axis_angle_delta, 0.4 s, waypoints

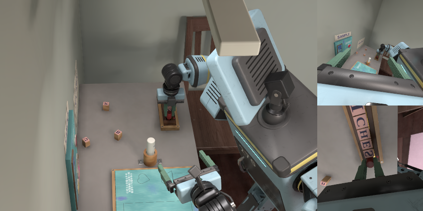R 139 -548 69, 0 1 -100, -94 35 0, 20. L 444 65 528, -8 -98 -18, -99 7 8, 110. Base. Camera 937 822 1550, -35 -65 -67, -90 44 4

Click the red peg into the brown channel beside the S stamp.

right position: 0.3 0.1 -1.2; rotation: 0.36 -0.10 -0.93 0.4; gripper: 0.0
left position: 0.1 0.0 0.0; rotation: 0.56 0.76 0.34 0.2
base: 0.0 0.0 0.0
